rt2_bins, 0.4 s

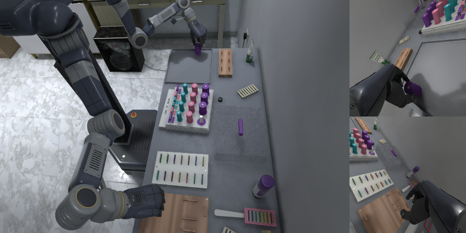R 372 -631 247, 0 0 -100, 92 40 0, 17, tips 15 24 124, 15 69 126, 6 44 74, -10 40 66, -21 39 60. L 466 286 73, 0 0 -100, -77 64 0, 17, tips 15 -23 124, 16 -68 125, 6 -43 73, -10 -40 65, -21 -39 59. Base. Camera 529 -756 881, -15 55 -82, 99 9 -12

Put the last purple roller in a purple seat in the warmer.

0 128 128 128 128 128 128 209 128 128 128 128 128 128 128 128 128 128 128 128 128 128 128 133 61 149 128 128 128 251 129 124 126 129 131 127 128 128 126 128 128 126 129 128 126 128 128 128
